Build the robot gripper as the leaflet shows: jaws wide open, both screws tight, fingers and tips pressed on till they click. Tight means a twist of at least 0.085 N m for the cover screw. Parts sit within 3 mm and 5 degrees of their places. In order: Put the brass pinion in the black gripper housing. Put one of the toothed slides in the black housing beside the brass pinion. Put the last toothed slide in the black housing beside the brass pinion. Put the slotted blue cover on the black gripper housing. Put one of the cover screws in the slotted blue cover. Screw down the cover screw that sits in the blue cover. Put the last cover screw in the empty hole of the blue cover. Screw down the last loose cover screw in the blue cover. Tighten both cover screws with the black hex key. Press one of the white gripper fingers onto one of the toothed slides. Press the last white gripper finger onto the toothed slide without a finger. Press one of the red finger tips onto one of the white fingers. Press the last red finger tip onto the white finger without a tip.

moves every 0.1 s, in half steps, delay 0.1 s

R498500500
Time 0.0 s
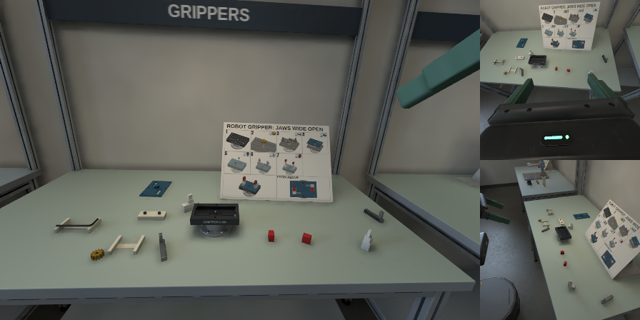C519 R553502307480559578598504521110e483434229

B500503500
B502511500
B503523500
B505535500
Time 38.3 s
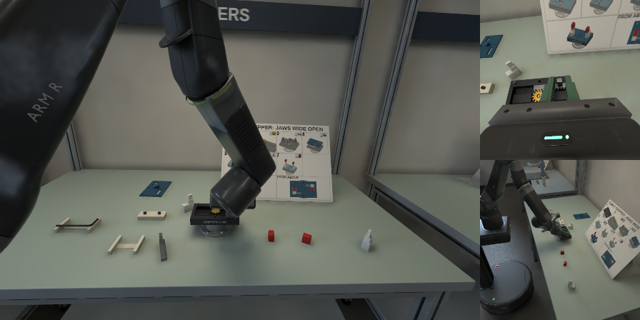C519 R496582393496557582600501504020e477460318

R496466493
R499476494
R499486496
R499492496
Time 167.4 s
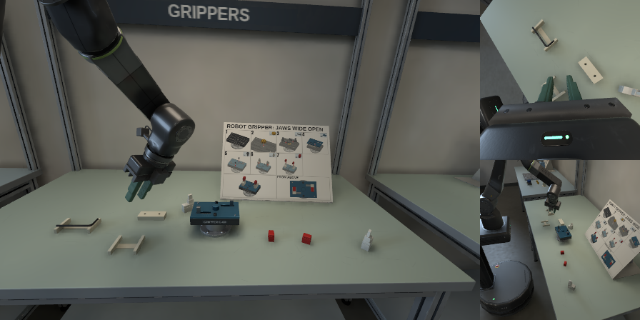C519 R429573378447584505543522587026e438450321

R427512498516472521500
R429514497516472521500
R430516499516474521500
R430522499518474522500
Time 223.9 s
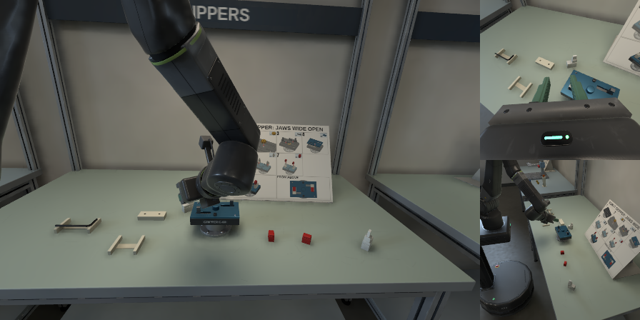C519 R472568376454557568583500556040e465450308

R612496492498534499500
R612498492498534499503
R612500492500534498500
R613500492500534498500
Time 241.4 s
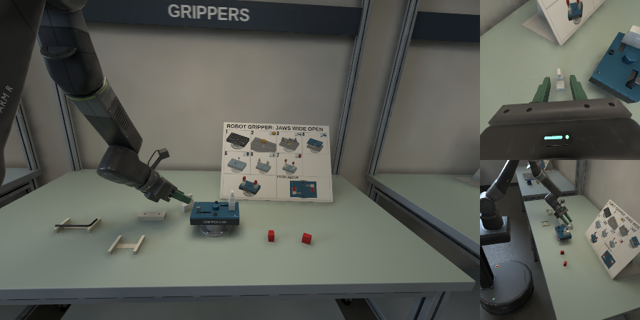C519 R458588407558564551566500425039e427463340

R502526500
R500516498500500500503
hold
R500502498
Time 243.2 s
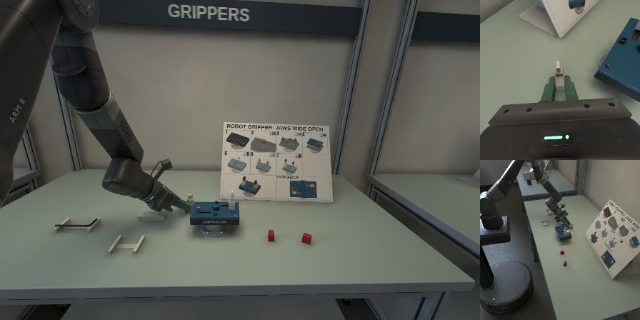C519 R459595408557564551567500425018e426468345

R495444472499488502500
R494422452495480505500
R497414439495472505500
R502420435495468505500
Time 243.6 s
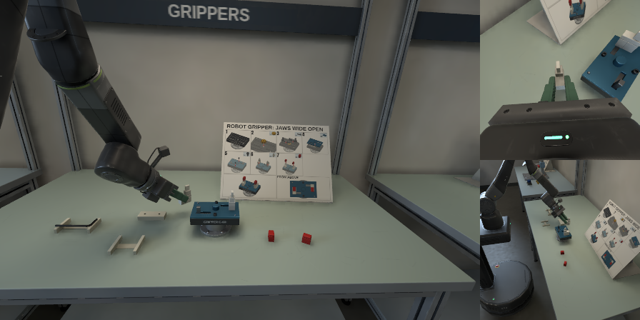C519 R458582400549567556575501434018e428457333

R510430435495466505500
R517438436497464505500
R522450441499462502500
R524464447500464500500
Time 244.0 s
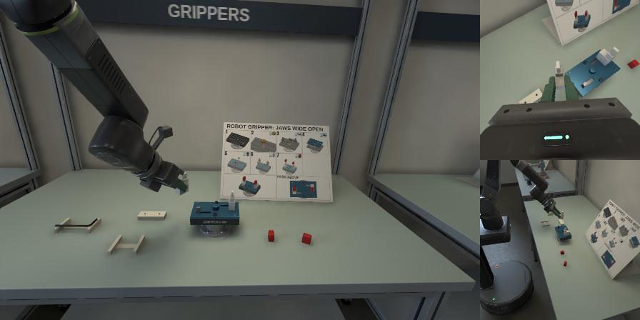C519 R460567386530570565590502456018e435443308

R516486459498474500500
R511494479500484500500e527494477
R513492495503488497500e528498487
R516490498505488497500e516500490
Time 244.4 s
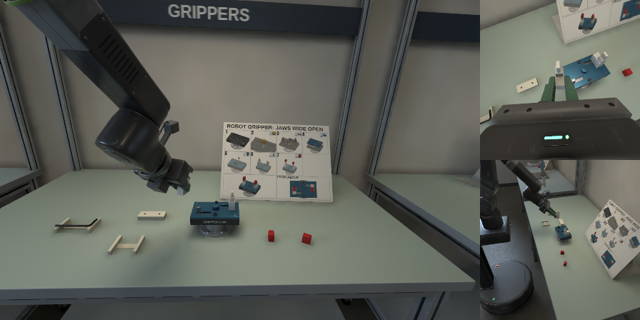C519 R464563379519569569596501472018e440439297

R510496491504490499500
R510496489502490500500
R515502492502484500500
R524516498505474497500
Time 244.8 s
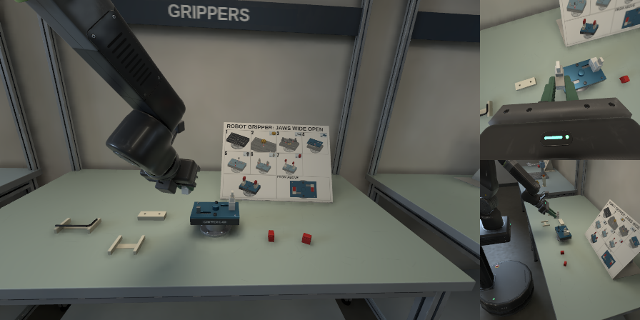C519 R467562378513567573598501482018e442439295

R531532509506470499500
R527544526506472500500
R516546529504480501500
R506530515
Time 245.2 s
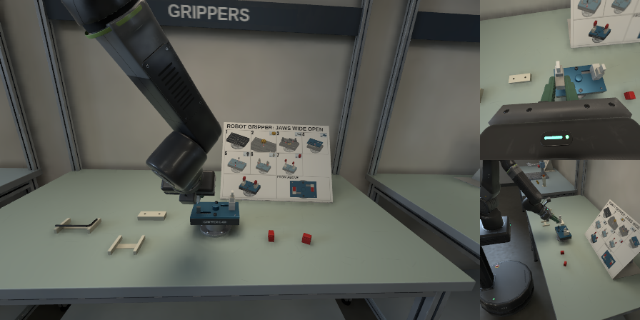C519 R473570381498565576600501502018e454444303

R499512502500498500500
R497504497
hold
hold
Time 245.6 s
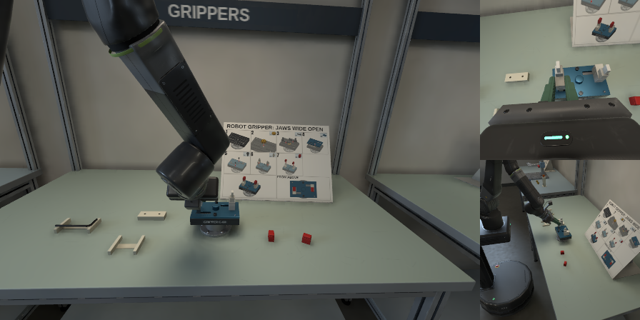C519 R473573383496564576600501505018e458447308

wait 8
R498500499
R496500499
hold
hold
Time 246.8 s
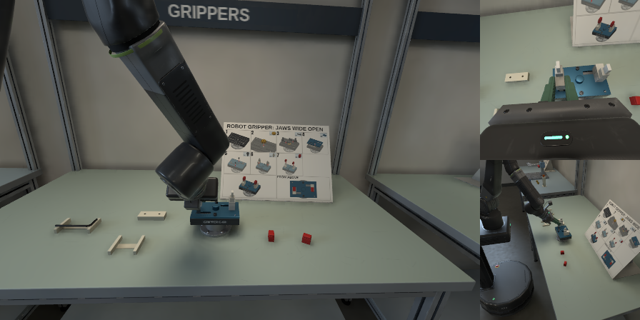C519 R473574383496564576600501505018e459447309

R500498498
hold
R498498499
R496500499
hold
R498502499
R498506499
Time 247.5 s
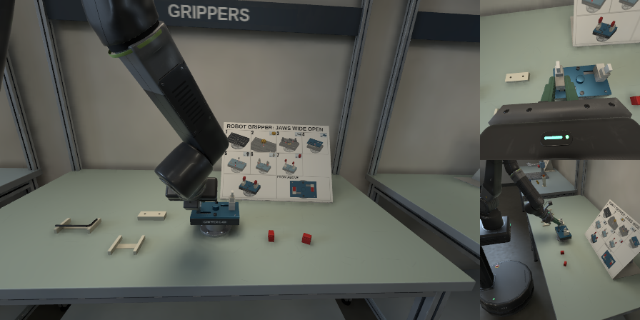C519 R473574383496564576600501505018e458447309

R498508499
R500508498
R500510498
R500514498500500498500
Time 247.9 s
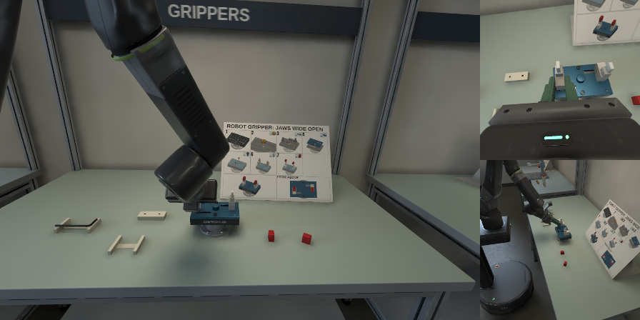C519 R472575383496564577600501505018e460448310

R500500500
hold
hold
R498498499
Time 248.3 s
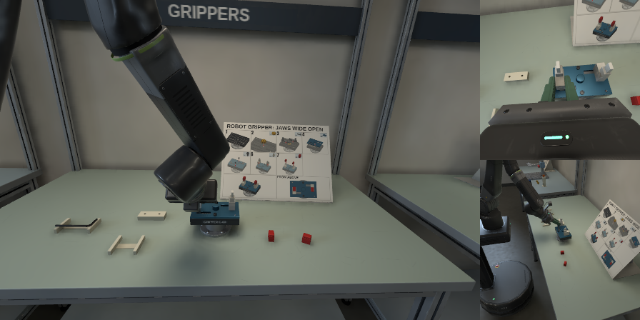C519 R473575383496564577600500505018e460448310

hold
hold
hold
R500496498
R500496498500502502500
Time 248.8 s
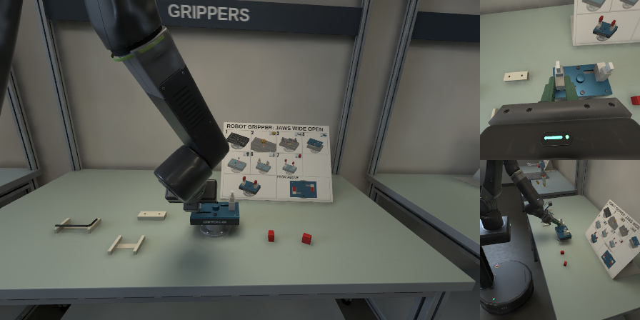C519 R472575383496564577600500505018e459448310

R500498498
R500502498500500500500
R500506498
R500508500
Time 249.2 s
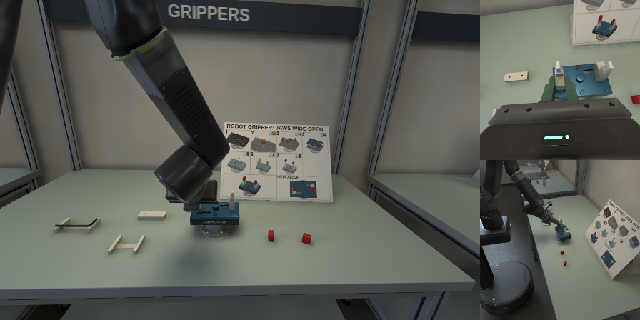C519 R473575383496564577600501504018e460448310

R498510499
R498510499
R498510499
R498510499
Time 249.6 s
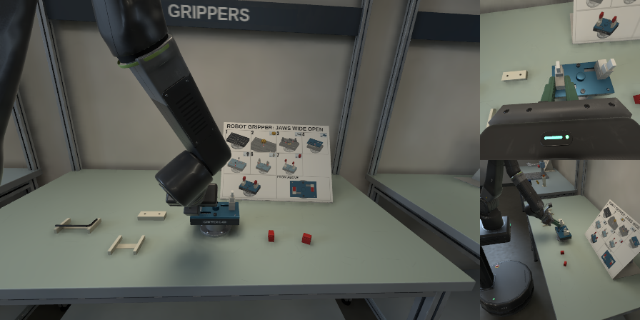C519 R473577383496564577600501504018e461449311

R498510499
R498510499
R498510499
R498512499
